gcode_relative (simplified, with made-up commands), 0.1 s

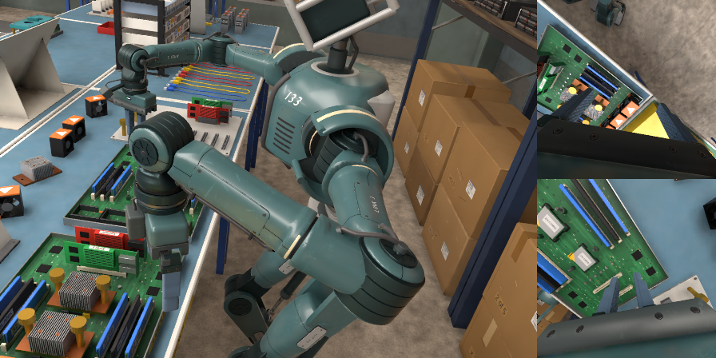R 476 -277 109, 0 0 -100, 82 -58 0, 26. L 351 408 219, 0 0 -100, -26 97 0, 110. Base. Camera 312 913 679, -16 -85 -50, -99 12 12

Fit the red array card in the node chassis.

T1 G91 G1 X-14.4 Y-23.0 Z3.1 A0.2 B0.0 C-4.7 S25.8
